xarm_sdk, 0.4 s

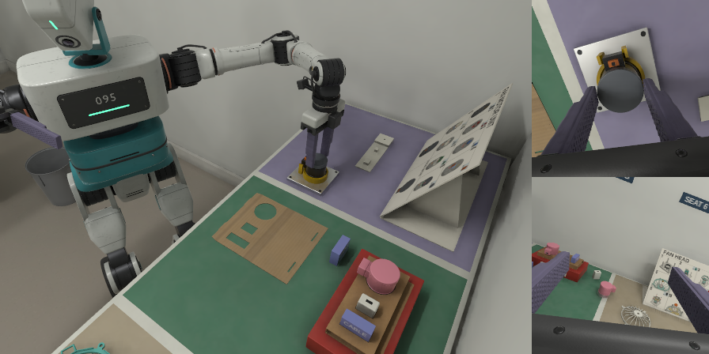R 444 -173 1166, 85 52 -7, 52 -83 19, 128. L 417 477 884, 0 0 -100, -31 95 0, 59. Base. Camera 1029 -46 1531, -64 37 -68, 50 87 1
right.set_servo_cartesian([444.4, -173.2, 1166.4, 110.6, -78.2, 101.1])
right.set_gripper_position(850)
left.set_servo_cartesian([416.6, 477.5, 883.8, -179.8, -0.2, -162.2])
left.set_gripper_position(392)
base.move(0.0, 0.0, 0.0)

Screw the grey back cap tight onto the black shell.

right.set_servo_cartesian([444.5, -173.0, 1166.3, 110.6, -78.2, 101.1])
left.set_servo_cartesian([416.6, 477.4, 882.8, -179.8, -0.1, -181.0])
left.set_gripper_position(333)
